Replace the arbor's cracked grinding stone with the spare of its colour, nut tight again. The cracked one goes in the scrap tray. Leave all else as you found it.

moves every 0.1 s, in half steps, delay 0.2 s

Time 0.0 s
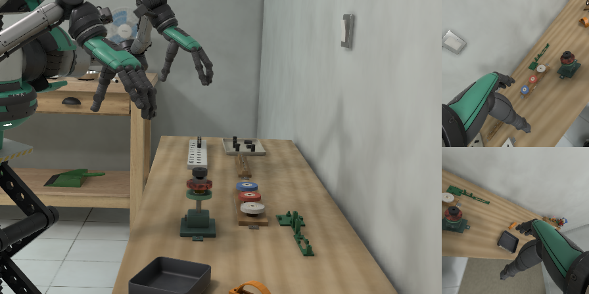C512 R456545537499600500594501466096t515488623i521606624m504606625r487607622l472604602e371538504 L481542649499600500406499534096t515512623i521394624m504394625r488393622l472396602e434536727

hold
B503501504
B510504513
B519507524
B526511534
B531513540
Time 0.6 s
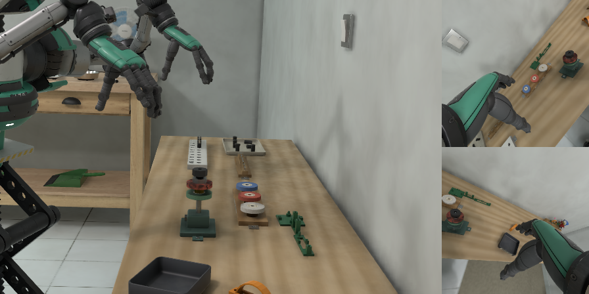C512 R460545539500600500595500468096t515488623i521606624m504606625r487607622l472604602e375538504 L482541652500600500405500531096t515512623i521394624m504394625r488393622l472396602e434536729

B532513542
B530512539
B524510532
B515506521
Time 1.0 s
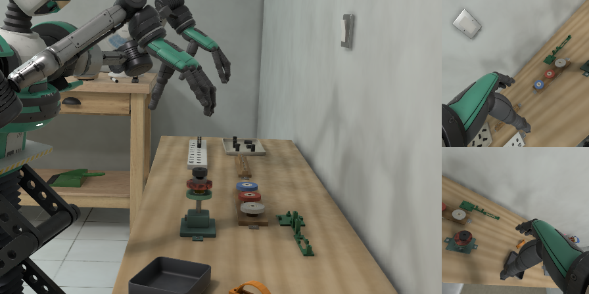C512 R486546554499600500598501480096t515488623i521606624m504606625r487607622l472604602e402538508 L494543669499600500402499520096t515512623i521394624m504394625r487393622l472396602e436536738

B506502509
hold
R492496496
hold
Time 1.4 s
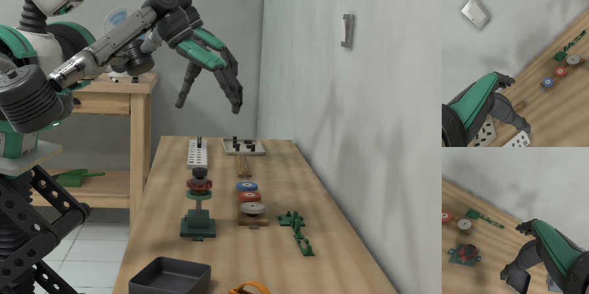C512 R496545561499600500599501485096t515488623i521606624m504606625r487607622l472604602e418538512 L498542676499600499401499515096t515512623i521394624m504394625r487393622l472396602e436536744

hold
hold
hold
hold
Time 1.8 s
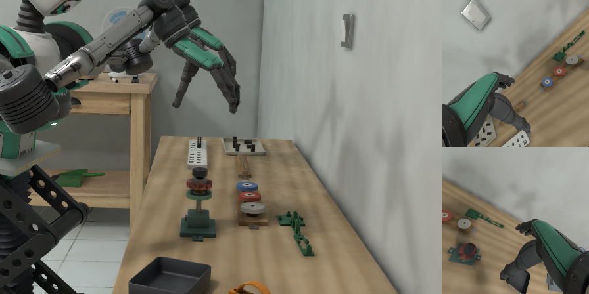C512 R495545561499600500599501485096t515488623i521606624m504606625r487607622l472604602e417538512 L497542676499600500401499515096t515512623i521394624m504394625r487393622l472396602e436536744

hold
hold
hold
Lr500502500
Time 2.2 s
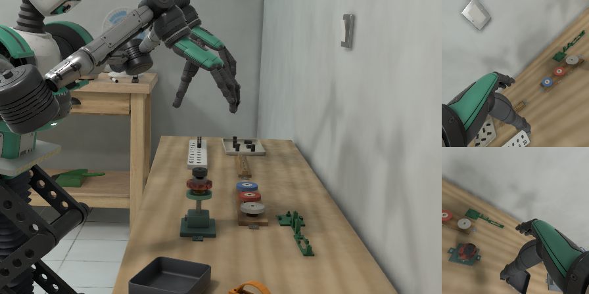C512 R495545561499600500599501485096t515488623i521606624m504606625r487607622l472604602e417538512 L497542676499600500401499515096t515512623i521394624m504394625r488393622l472396602e436536744

Li501500500m501500500r500520501l501508504
Li502500500r501551487l503537506
Li502500500m502500500r502561457l507561486
Lr502540448l506552460
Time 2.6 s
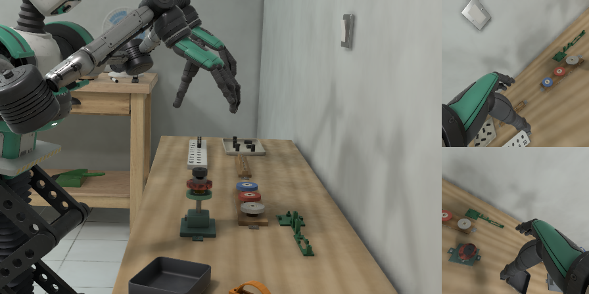C512 R495545561499600500599501485096t515488623i521606624m504606625r487607622l472604602e417538512 L497542676499600500401499515096t515512623i522395624m505394625r488408623l473402605e436536744

Ll504524456
Lr501501488l501503475
Lr500500498l500500492
R499500496 L500500497500502500500t500498501i500506501m500503500r500500497l500499495
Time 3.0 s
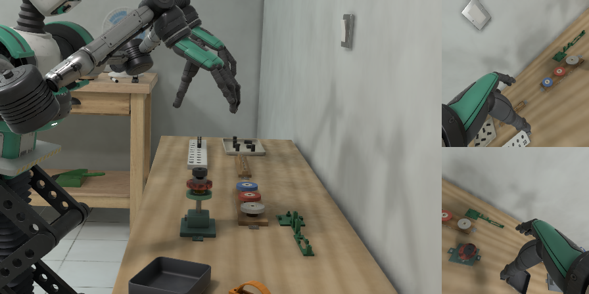C512 R495545561499600500599501485096t515488623i521606624m504606625r487607622l472604602e417538512 L497542676499600500401499515096t515512623i523394624m506394625r490460570l479462566e436536744

R496500481 L498504481500508500500t500492501i500511501m500508500
R493498460 L497510462500516500500t500489501i501514500m500512500
R489498438 L496516441500522500500t500487501i501512500m500512500
R488500424 L496520428500528500500t500488500i500512500m500512500
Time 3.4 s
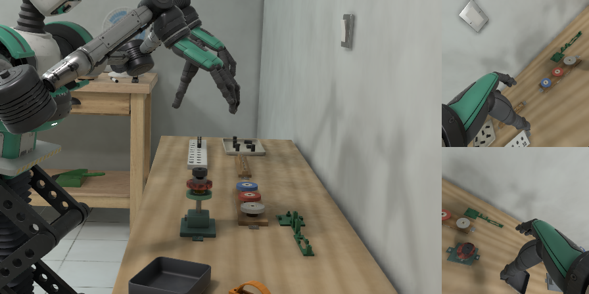C512 R494545558499600500599500485096t515488623i521606624m504606625r487607622l472604602e416538511 L497543673499600500402499519090t515507624i523404625m506400625r490460567l479461560e437537743

R487500412 L496522418500532500500t500488500i500513500m500512500
R487500410 L496522415500534500500t500489500i500506500m500512500
R486498418 L496524415499536498500t500490500i500505500m500506500
R488498431 L496524415499536498500t500497500i500503500m500505500
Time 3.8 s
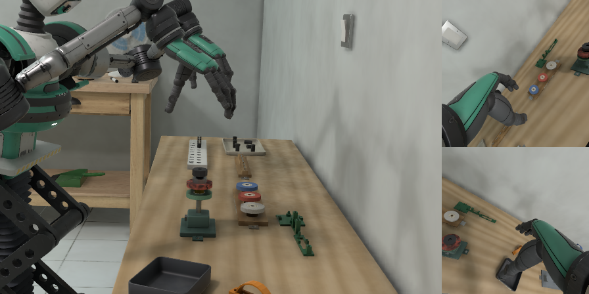C512 R492545541499600500599501485096t515488623i521606624m504606625r487607622l472604602e406538506 L496547657499600500408499539058t515491624i524420625m506416625r490460567l479461560e444540737

R490500447 L494524415500536500500t500497500m500504500
R494500462 L495522414500534500500t500497500i500502500m500502500r500500499
R497498480 L496522415497534500500t501485498i499508499m500507498r500500498l500500498e533512450
L496524415497536500500t500498500i500501500m500501500r500499500l501500500e528510451
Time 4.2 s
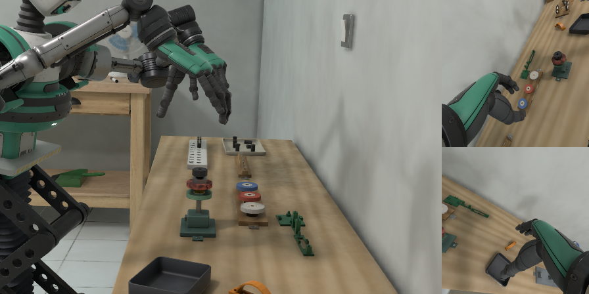C512 R489545528499600500599501485096t515488623i521606624m504606625r487607622l472604602e397537503 L495553639499600501422499562046t515485625i524424625m506423625r490460567l479461559e453544727

L496524415499536498500t499503500i500498500l500500501
L495522414499534498500r500500501
L495524414498534501500i500498500
L495524414498534501500t500501500m500499500
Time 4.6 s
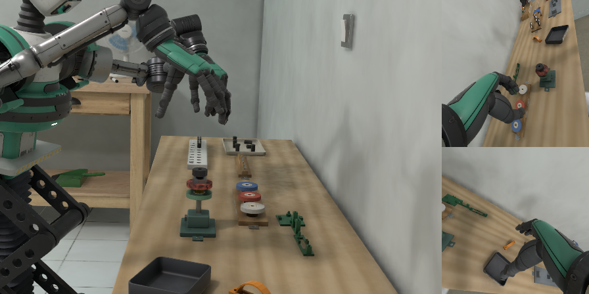C512 R489545526499600500599501485096t515488623i521606624m504606625r487607622l472604602e395536502 L494558620500600501441499581041t515481624i524425625m506425625r490460566l479461560e460547715

R500500500 L495522414499536498500
L496522415499536498500
L496522415499534498500
L496526418499532498500
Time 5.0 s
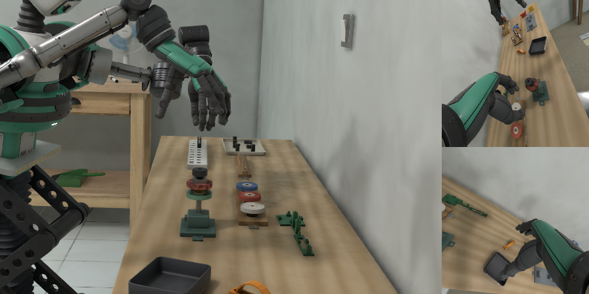C512 R489545526499600500599501485096t515488623i521606624m504606625r487607622l472604602e395536502 L493563602499600501464499593044t515483624i524424625m506424625r490460566l478461560e465549700

L496530431497530500500
L496536448497524500500
L497534470
L500528487500504500500
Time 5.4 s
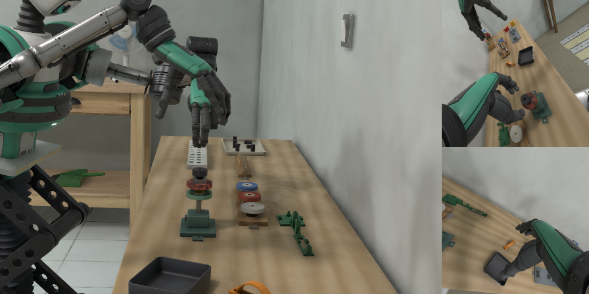C512 R489545526499600500599501485096t515488623i521606624m504606625r487607622l472604602e395536502 L492570585500600500487500599044t515483624i524424625m506423625r490460566l478461560e466551685

L500518497
hold
hold
L500500500
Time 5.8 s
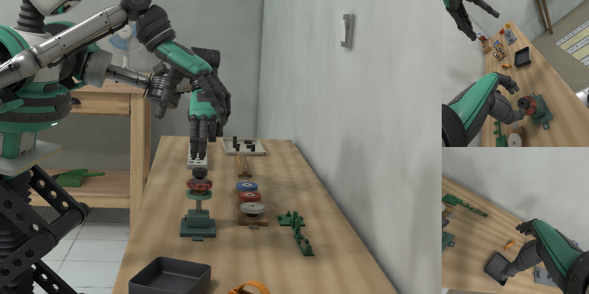C512 R489545526499600500599501485096t515488623i521606624m504606625r487607622l472604602e395536502 L492575582500600500490500600044t515483624i524424625m506423625r490460566l478461560e466553681

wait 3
L506512501
L510526500
L512536499
L509538498
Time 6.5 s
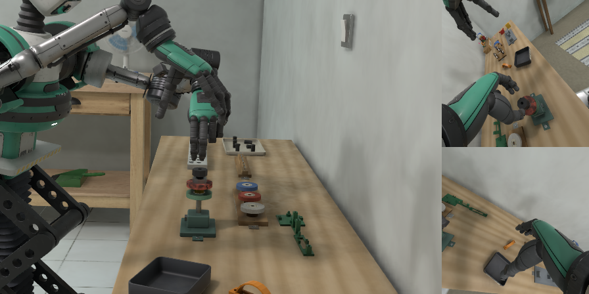C512 R489545526499600500599501485096t515488623i521606624m504606625r487607622l472604602e395536502 L493576582500600500490500600044t515483624i524424625m506423625r490460566l478461560e465554681

L503534500
L500524500
L500512500
hold
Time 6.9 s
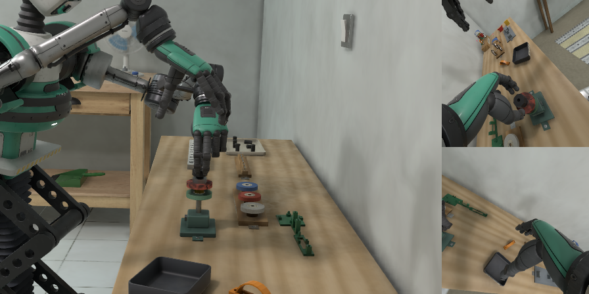C512 R489545526499600500599501485096t515488623i521606624m504606625r487607622l472604602e395536502 L494585582500600500490500600044t515483624i524424625m506423625r490460566l478461560e464558681

hold
hold
Lt500495500i500504500m500505500
hold
Lt500495500i500504500m500505500
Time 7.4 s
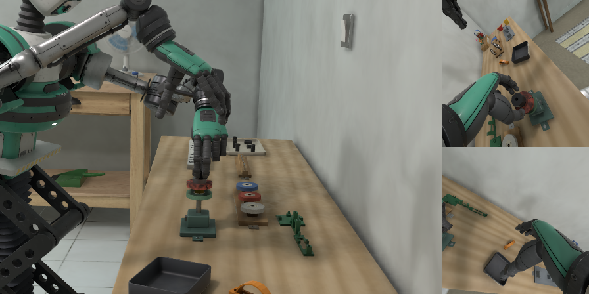C512 R489545526499600500599501485096t515488623i521606624m504606625r487607622l472604602e395536502 L495586582500600500490500600044t515483624i524424625m506424625r490460566l478461560e464558681

Lt500496500i500504500m500505500
Lt500496500i500504500m500505500
Lt500496500i500504500m500505500
Lt500501500i500504500m500502500
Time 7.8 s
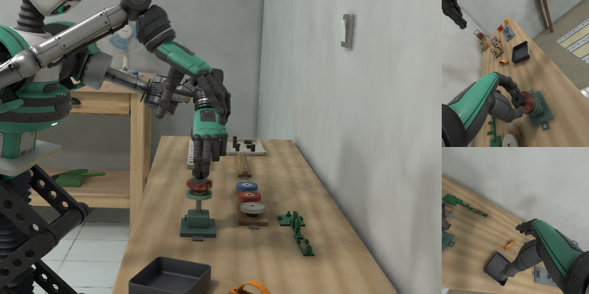C512 R489545526499600500599501485096t515488623i521606624m504606625r487607622l472604602e395536502 L495586582500600500490500600031t515477624i524430625m506431625r490460566l478461560e464558681

Lt500495499i500502500m500503499
Lt502482495i499507498m500508497r500500497l501500498
Lt503471490i498512496m500513494
L498498501500486500500t503469489i498514496m500514494r500500497l501500497e502494509
L499498498500464500500i498515496m499515494r500500497
L500498500500440500500r500500497l501500498
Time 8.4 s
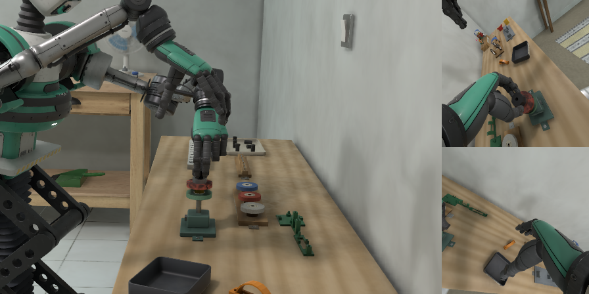C512 R489545526499600500599501485096t515488623i521606624m504606625r487607622l472604602e395536502 L495586582500600500490500600026t515474624i524433625m506433625r490460564l479461558e464558681

L500498500500418500500t505469489i498514496r500500497l500500498
L500498500500406500500r500500497l500500498
L500498500500400500500
L502498499500400500500r500499497l500499498
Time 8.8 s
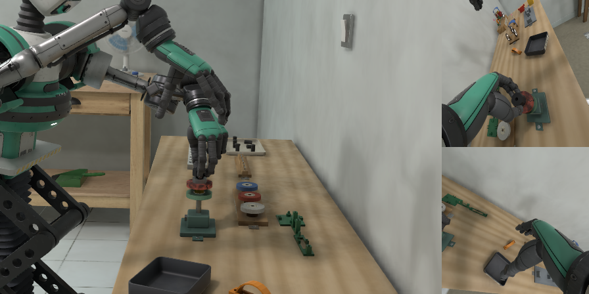C512 R489545526499600500599501485096t515488623i521606624m504606625r487607622l472604602e395536502 L494586582500600501451499587025t514474624i524433625m505434625r490460561l479460555e464557683

L502498499500400500500
L502498499500422500500
L502498499500460500500m500513495r500499499l500499498
hold
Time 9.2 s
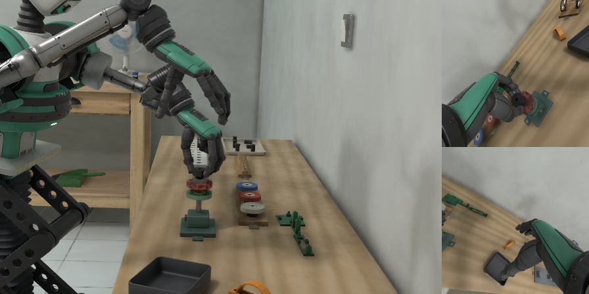C512 R489545526499600500599501485096t515488623i521606624m504606625r487607622l472604602e395536502 L494586582500600500406500533025t514474624i524433625m505435625r490460558l478460553e463558674

hold
Lr499499499
Lt503484496i499507498m500507498r500499500
Lt499500500i500501500m500501500r500501500
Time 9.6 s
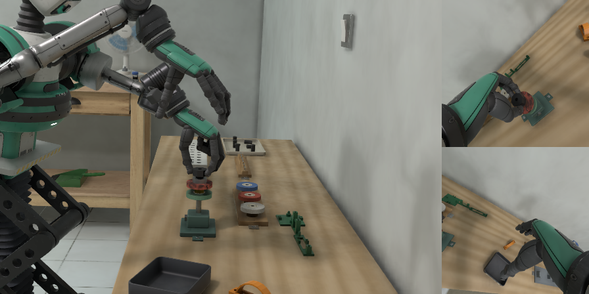C512 R489545526499600500599501485096t515488623i521606624m504606625r487607622l472604602e395536502 L494586582500600500401500516025t514474624i524434625m505434625r490458556l478459551e463558670

Lt500501500i500499500m500499500r500501500
Lt500501500i500498500m500498500
Lt501500500i500497500m500498500
L500498500t501501500i500497500m500497500
L509500498t501507499i500492500m500492500r500500502l501502502e504490499
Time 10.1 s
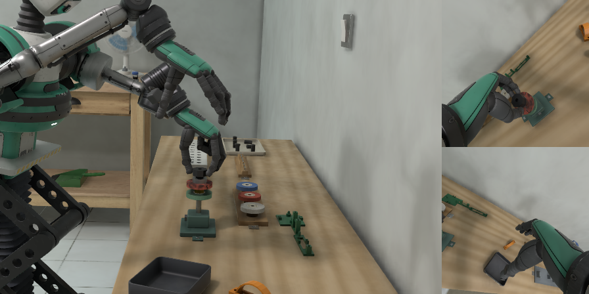C512 R489545526499600500599501485096t515488623i521606624m504606625r487607622l472604602e395536502 L494585582500600500401500516031t513478625i524432625m505433625r490459556l478459551e463558669

L526504495t502512499i500488500m501487500r500501506l501502505
L534504485t502512499r500501505l500502505
L527502472
L527500470r500500502l500500502
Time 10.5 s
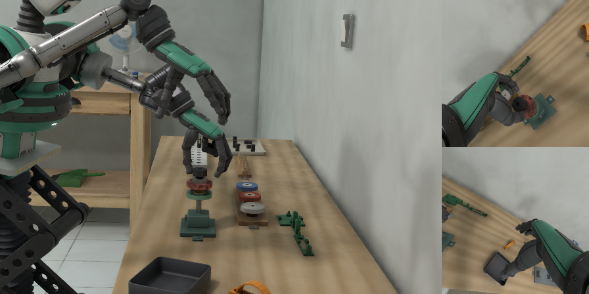C512 R489545526499600500599501485096t515488623i521606624m504606625r487607622l472604602e395537502 L498586582500600500401500516054t514491624i524422625m506422625r490460561l479461554e463557669

L537500480t502494500r500500502l501500502
L543500498t500492500r500500502
L538500521t498491500r500500502l500500502
L522500539t495491500r500500502
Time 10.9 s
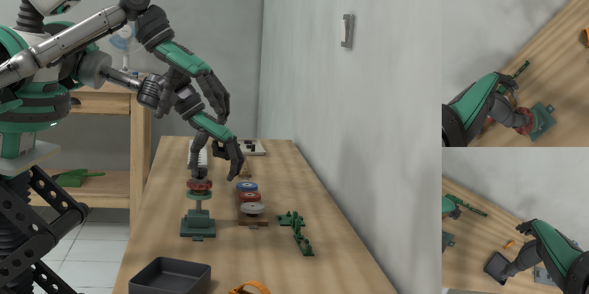C512 R489545526500600500599501485096t515488623i521606624m504606625r487607622l472604602e395537502 L504586576499600500401499516062t519495624i524419625m506419625r490460563l479461558e462555663

L504500552t491493500
L483502548t490499500
L464502529t492505501
L458498501t496505501
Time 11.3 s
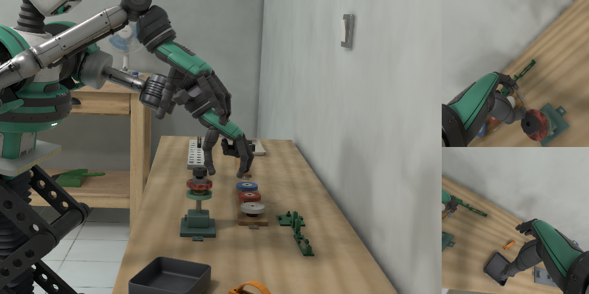C512 R490545526499600500599501485096t515488623i521606624m504606625r487607622l472604602e395536502 L508586584500600500401500515047t517481624i524419625m506419625r490460566l478461559e464555668

L462498473t500504500e498496481
L477500460t503503500
L498500454t509503501
L516498458t513498501
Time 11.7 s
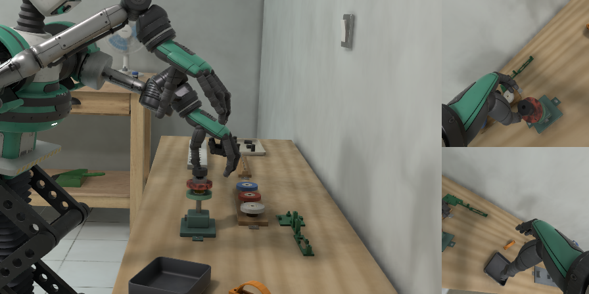C512 R489545527499600500599501485096t515488623i521606624m504606625r487607622l472604602e395537502 L500586583500600500401500516054t505488623i524419625m506419625r490460566l478461559e463557671

L536498471t516490502
L546500495t510485501
L543500520t503485500
L524498539t499491499
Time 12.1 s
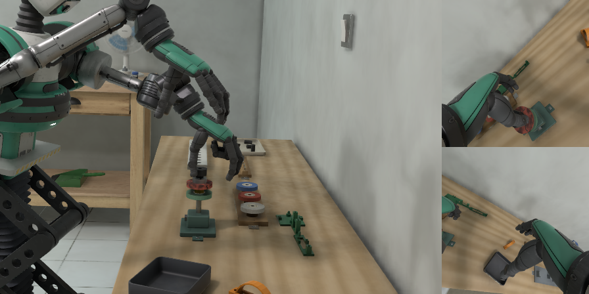C512 R489545526500600500599500485096t515488623i521606624m504606625r487607622l472604602e395537502 L503586576500600500401500516061t520495625i524419625m506419625r490460566l478461559e462555663

L502498549t496496499
L481498542t495500500
L465500524t495505500e503506530
L459500498t496508501
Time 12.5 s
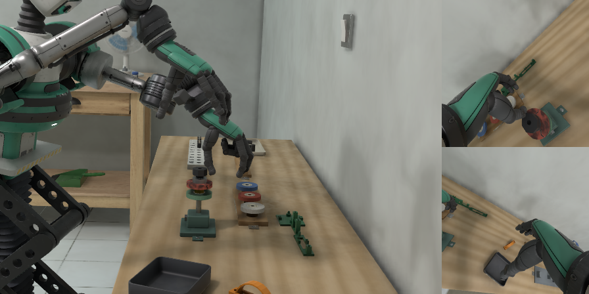C512 R490545526499600500599501485096t515488623i521606624m504606625r487607622l472604602e395537502 L507586584500600500401500516045t520478623i524419625m506419625r490460566l478461559e464555669

L460500473t498510501
L473500458t501510501
L494500449t507507501
L516498455t512501501
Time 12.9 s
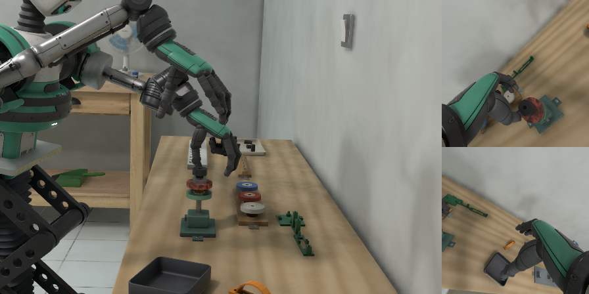C512 R490545527499600500599501485096t515488623i521606624m504606625r487607622l472604602e395536502 L500586584500600500401500516052t506486623i524419625m506419625r490460566l478461559e464556671

L536498471t514492501
L545500496t509488501
L542500519t503487500
L526498538t498489500
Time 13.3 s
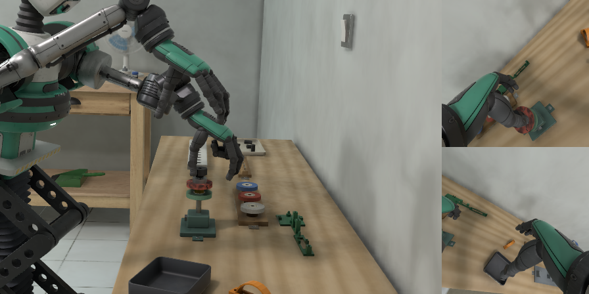C512 R489545526500600500599501485096t515488623i521606624m504606625r487607622l472604602e395536502 L503585576499600500401499516063t519497624i524419625m506419625r490460566l478461559e462555663

L506500551t495492500
L484500545t493498500
L466502528t491505501
L458500501t492509501e500502507
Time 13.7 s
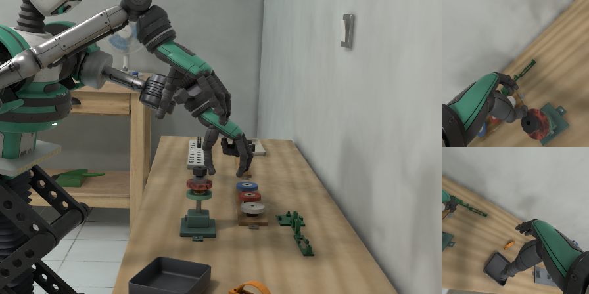C512 R490545526499600500599501485096t515488623i521606624m504606625r487607622l472604602e395536502 L507585584500600500401500515044t523478624i524419625m506419625r490460566l478461559e464555668

L460500473t495512501
L471500464t498511500
L484500475t505509500
Lt510503501
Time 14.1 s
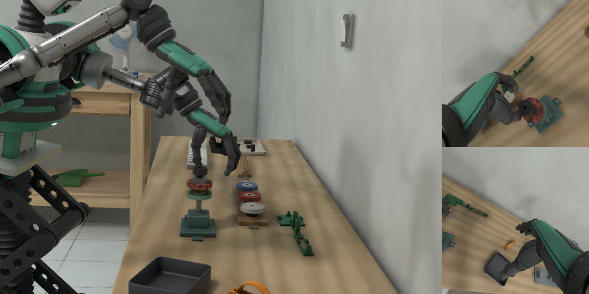C512 R489545527499600500599501485096t515488623i521606624m504606625r487607622l472604602e395536503 L500585584500600500401500516052t506485624i524419625m506419625r490460566l478461559e464556671

Lt510500501
Lt509497501
Lt508495500
L502498493t507493500
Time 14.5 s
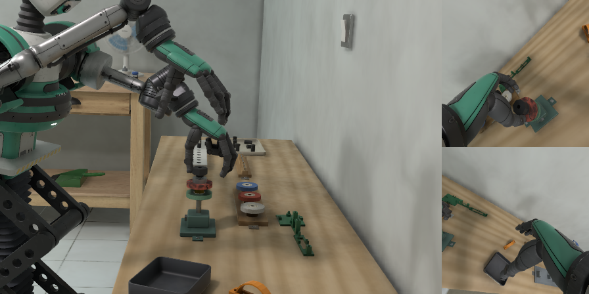C512 R489545526499600500599501485096t515488623i521606624m504606625r487607622l472604602e395536502 L499585582500600500401500516061t512494624i524419625m506419625r490460566l478461559e463556669

L507498480t505492500
L518498467t504491500
L531500472t502489500
L542500486t500489500e504476485
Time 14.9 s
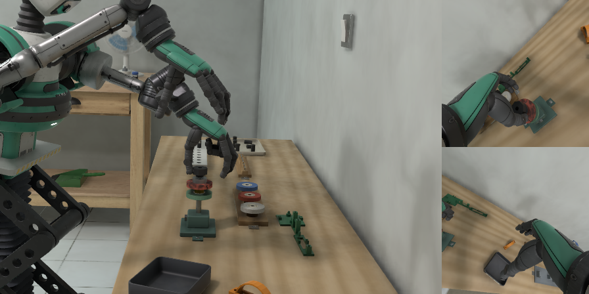C512 R489545526499600500599501485096t515488623i521606624m504606625r487607622l472604602e395536502 L499585579499600500401499516061t518494624i524419625m506419625r490460566l478461559e463556667

L542498509t497491500e512470509
L532498529t496495500e512482526
L514498545t495499500
L493498548t494502500
